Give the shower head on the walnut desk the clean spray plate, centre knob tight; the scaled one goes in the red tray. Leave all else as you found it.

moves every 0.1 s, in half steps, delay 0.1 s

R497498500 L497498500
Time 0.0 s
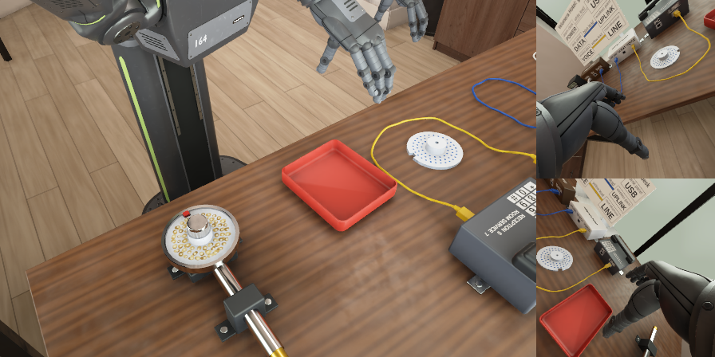C546 R529577375500600500579500439080t513490603i518589604m503590605r489590602l476588586e440524359 L567602460500600500421500561080t513510603i518411604m503410605r489410602l476412586e558568550

B500500496
B500500484
B500500468
B500500453
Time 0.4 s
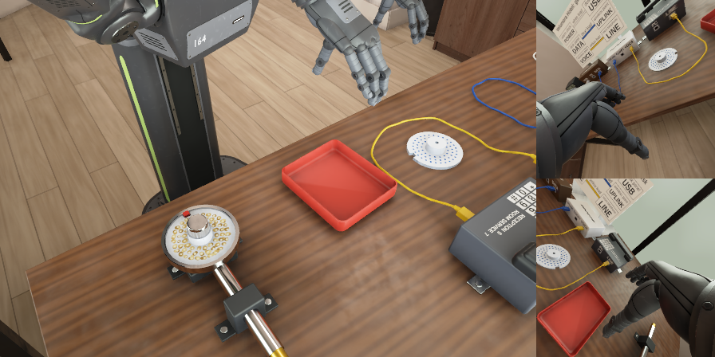C546 R526576372500600500577500437080t513490603i518589604m503590605r489590602l476588586e438524359 L567602457499600500423500564080t513510603i518411604m503410605r489410602l476412586e559568548

B500500441
R497500500 B500500433
B500500428
B500500428
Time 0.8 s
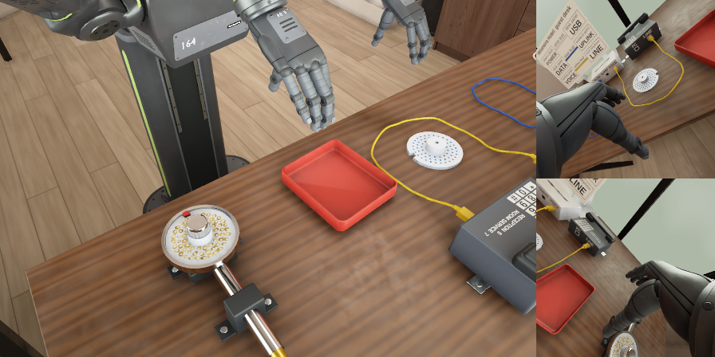C546 R507576360500600500565500424080t513490603i518589604m503590605r489590602l476588586e420524363 L562602437500600500435499576080t513510603i518411604m503410605r489410602l476412586e570568529

B500500433
B500500441
B500500452
B500500467
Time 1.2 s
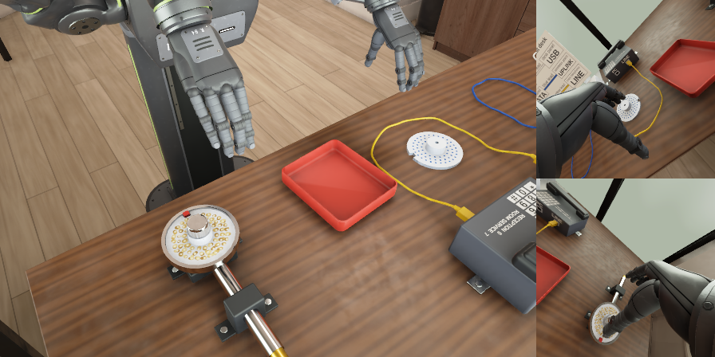C546 R485577352500600500549500413080t513490603i518589604m503590605r489590602l476588586e399524371 L553602416500600500451499587080t513510603i518411604m503410605r489410602l476412586e579568505

B500500484
hold
hold
hold
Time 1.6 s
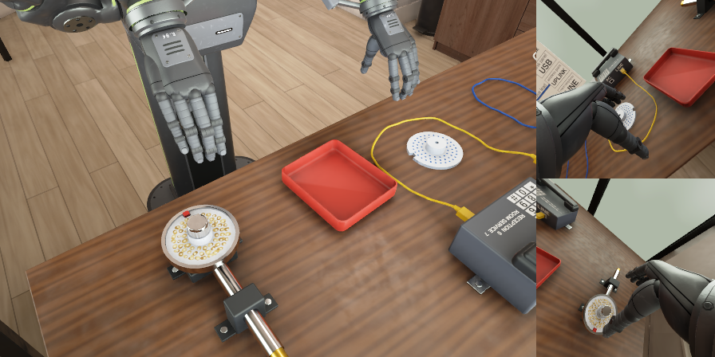C546 R479577350500600500546500411080t513490603i518589604m503590605r489590602l476588586e392524374 L550602412500600500455499589080t513510603i518411604m503410605r489410602l476412586e580568496

hold
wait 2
Ri501500500r500489501l500497502
Rm501500500r500467495l501480506
Ri502500500m502500500r501449473l505453495
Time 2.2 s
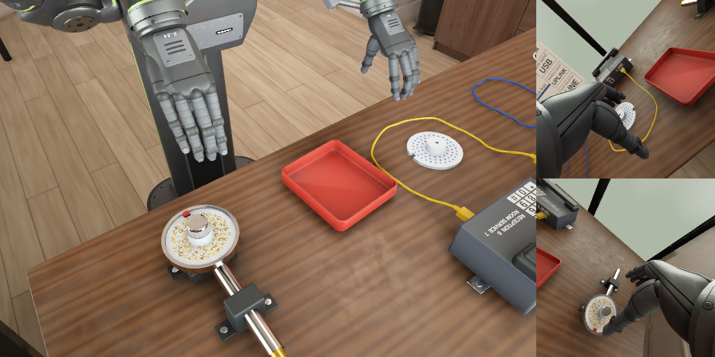C546 R479577350500600500546500411080t513490603i518589604m503590605r489583603l476586587e393524374 L550602412500600500454499589080t513510603i518411604m503410605r489410602l476412586e580568497

Rr502458459l506449470
Rr502480461l504469461
Rr501495482l501493471
Rl500500490
